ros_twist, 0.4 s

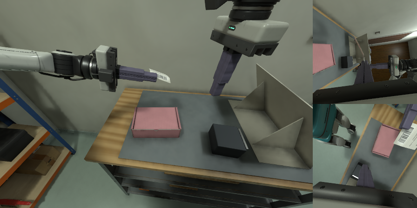R 420 -171 332, 0 0 -100, 98 17 0, 0. L 497 11 333, 8 -97 -21, 2 -21 98, 0. Base. Head 0 42. Camera 154 0 521, 74 0 -67, 0 -100 0

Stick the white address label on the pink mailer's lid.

right_twist: {linear: {x: 0.000, y: 0.000, z: 0.000}, angular: {x: 0.00, y: 0.00, z: 0.00}}
right_gripper: {position: 0.000}
left_twist: {linear: {x: -0.001, y: 0.001, z: -0.001}, angular: {x: 0.00, y: 0.00, z: 0.00}}
left_gripper: {position: 0.000}
cmd_vel: {linear: {x: 0.000, y: 0.000}, angular: {z: 0.000}}
head: {pan: 0.00, tilt: 0.00}
